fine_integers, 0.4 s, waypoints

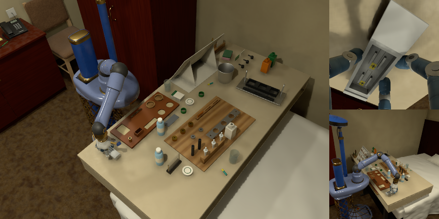R 397 -344 901, -10 5 -99, 1 -100 -5, 44, tips 0 -41 147, 19 14 144, -22 14 144. Base. Camera 1356 -792 2332, -47 47 -74, 74 67 -5
39721,-34400,90112,-30904,-146,1580,4407,0,-4059,14678,1897,1353,14449,-2219,1395,14435,0,0,0

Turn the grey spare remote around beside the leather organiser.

39736,-34401,89386,-30889,-146,1486,2855,0,-2375,14229,1955,146,14209,-2388,395,14272,-25,-28,-10
